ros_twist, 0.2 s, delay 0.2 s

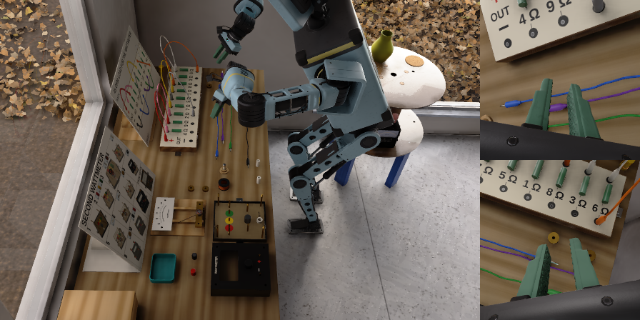R 508 -165 157, 54 10 -83, 48 -85 22, 24. L 508 139 95, 38 21 -90, -44 -82 -38, 19. Base. Camera 458 1596 1420, -3 -67 -74, -100 0 4

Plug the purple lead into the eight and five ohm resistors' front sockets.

right_twist: {linear: {x: -0.022, y: -0.042, z: -0.073}, angular: {x: -0.83, y: 0.65, z: 0.67}}
right_gripper: {position: 0.024}
left_twist: {linear: {x: -0.040, y: 0.030, z: -0.012}, angular: {x: 0.54, y: 0.78, z: -0.77}}
left_gripper: {position: 0.019}
cmd_vel: {linear: {x: 0.000, y: 0.000}, angular: {z: 0.00}}
